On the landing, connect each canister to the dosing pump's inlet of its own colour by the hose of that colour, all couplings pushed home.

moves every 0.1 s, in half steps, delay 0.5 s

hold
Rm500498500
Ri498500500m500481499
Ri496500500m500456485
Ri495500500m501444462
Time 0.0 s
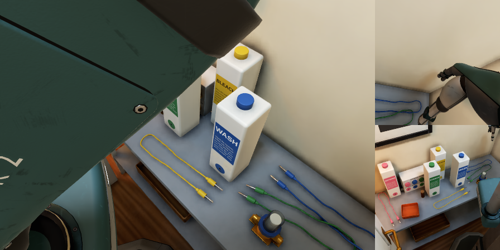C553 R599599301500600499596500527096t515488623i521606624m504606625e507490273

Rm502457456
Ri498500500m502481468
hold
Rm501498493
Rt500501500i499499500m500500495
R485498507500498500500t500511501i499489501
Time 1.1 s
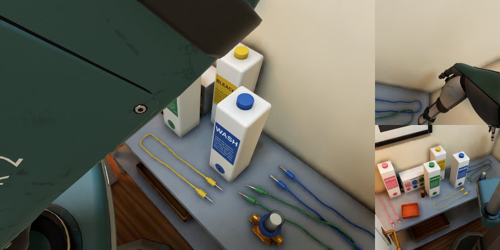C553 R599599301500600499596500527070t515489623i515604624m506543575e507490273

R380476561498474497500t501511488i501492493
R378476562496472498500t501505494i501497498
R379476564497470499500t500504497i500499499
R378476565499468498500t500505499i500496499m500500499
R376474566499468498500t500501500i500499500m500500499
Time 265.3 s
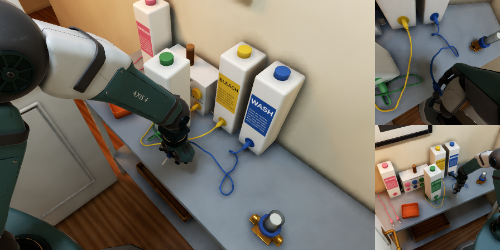C553 R482663341444580522574560470004t516533607i518558607m507545562e451534296

R534500471500510500500 B500500526
R535500470500512500500 B500500526
R535500473500512500500 B500500526
R533500474500510500500 B500500527
R533500474500510500500 B500500527
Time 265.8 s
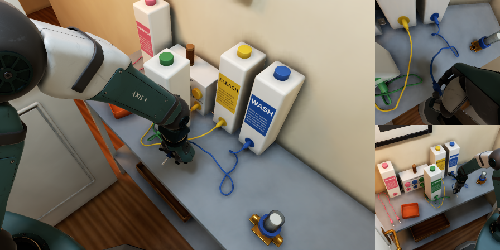C553 R482663341444580522574560471004t516533607i518558607m507545562e450534296

R535500473502510499500 B500500527
R535500473502510499500 B500500526
R534500471500510500500 B500500527
R535500473500512500500t501504498i502491494 B500500527
R535500473500512500500 B500500527
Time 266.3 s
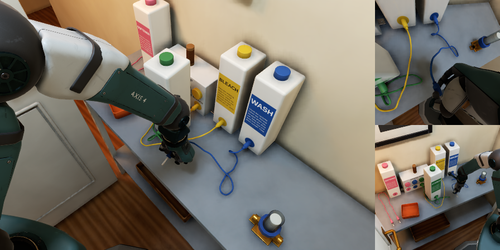C553 R482663341444580522574560470004t516533607i518558607m507545562e449535296

R535498473500510500500 B500500526
R534500471500510500500 B500500526
R534500471500510500500 B500500526
R533500474500510500500 B500500526
R533500474500510500500 B500500526
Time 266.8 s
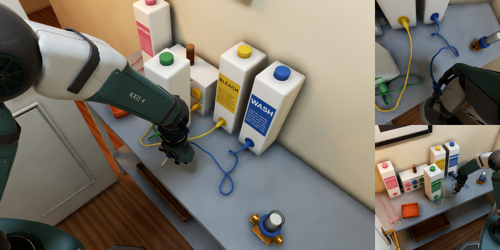C553 R482663341444580522574560471004t517533607i518558607m507545562e448535296

R535500473500510500500 B500500526
R535500473500510500500 B500500526
R533500474500510500500 B500500526
R533498474500510500500 B500500526
R533498474500510500500 B500500526
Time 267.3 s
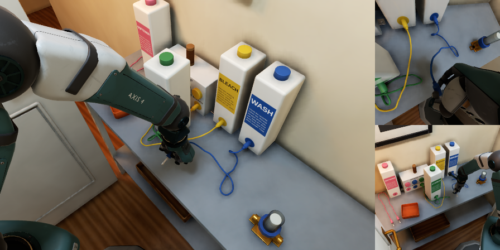C553 R482663341444580522574560470004t517532607i518558607m507545562e448535296

R533500474500512500500 B500500526
R532502472500512500500 B500500525
R532500472500510500500 B500500525
R533500474500510500500 B500500525
R533500474500510500500 B500500525
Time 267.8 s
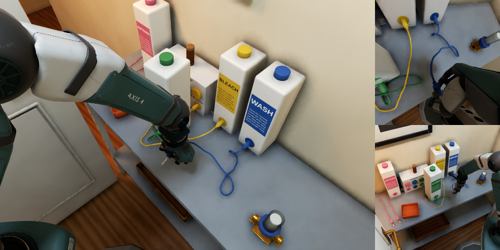C553 R482663341444580522574560471004t517532607i518558607m507545562e447536296

R533500474500510500500 B500500525
R533500474500510500500 B500500525
R531500475500510500500 B500500524
R531500475500510500500 B500500524
R531500475502510499500 B500500524
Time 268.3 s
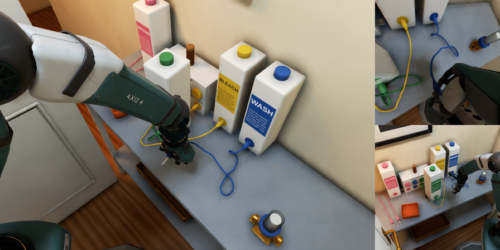C553 R482663341444580522574560470004t517532607i518558607m507545562e446536296

R531500475502508499500 B500500524
R529498474500508500500 B500500523
R530500473500510500500 B500500523
R531500475500510500500 B500500523
R530500476500510500500 B500500523
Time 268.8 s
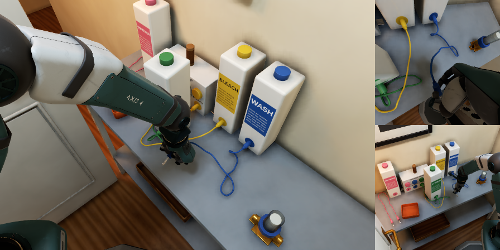C553 R482663341444580522574560470004t517532607i518558607m507545562e446537296

R528500477500508500500 B500500523
R528500477500508500500 B500500523
R530500476500510500500 B500500522
R530500476500510500500 B500500522
R530500476500508500500 B500500521
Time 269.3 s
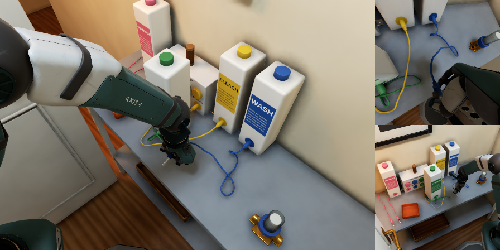C553 R482663340444580523574560470004t518532607i518558607m507545562e445537295

R528500477500508500500t500505497i502491495 B500500521
R526500478500508500500 B500500521
R526500478500508500500 B500500521
R526500478500508500500 B500500521
R528500477500508500500 B500500520
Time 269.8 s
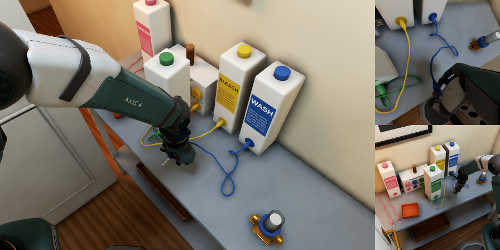C553 R483663340444580523574560470004t518532607i518558607m507545562e445538295

R526498478500508500500 B500500520
R525498479500508500500 B500500519
R525500479500508500500 B500500519
R525500479500508500500 B500500519
R526500481500508500500 B500500519
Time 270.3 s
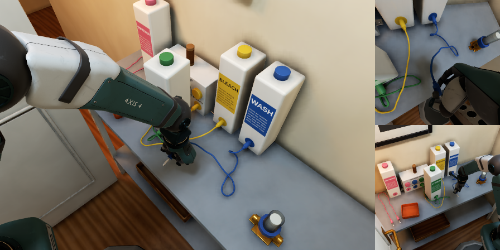C553 R483663340444580523574560470004t518533606i519558607m507545562e444538295

R526500481500508500500 B500500518
R523500480502508499500 B500500518
R523500480502508499500 B500500518
R521500481500506500500 B500500517
R522500483500506500500 B500500516
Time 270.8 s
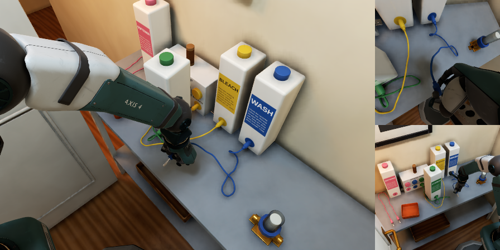C553 R483663340444580523574560469004t518533606i519558607m507545562e444539294

R524500482500506500500 B500500516
R523500480500508500500 B500500516
R520500483500506500500 B500500516
R518500484500506500500 B500500516
R519500485500506500500 B500500515
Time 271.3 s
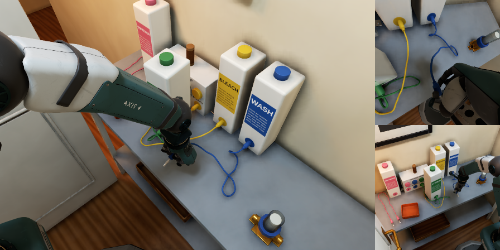C553 R483663340444580523574560469004t518533606i519558607m507545562e444539294

R521500484500506500500 B500500514
R520500483500506500500 B500500514
R518500484500506500500 B500500514
R518498484500506500500 B500500514
R517498486500506500500 B500500513
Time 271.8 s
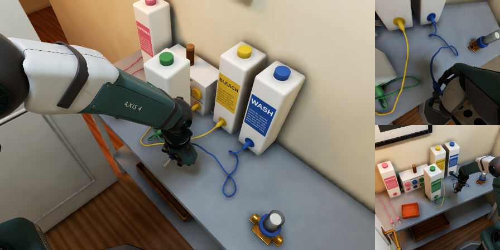C553 R483663340445580523574560469004t518533606i519558607m507545562e444540293

R517500486500506500500 B500500513
R517500486 B500500512
R517500486500504500500 B500500511
R516500487500506500500 B500500511
R513500487500506500500 B500500511
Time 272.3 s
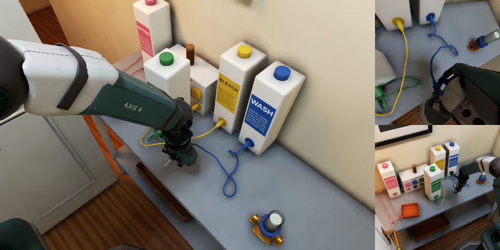C553 R484663339445580524573560469004t518533606i519558607m507545562e444540293

R513500487500504500500 B500500511
R514500489500504500500 B500500510
R514500489500504500500 B500500509
R514500489500504500500 B500500509
R512498490500504500500 B500500509
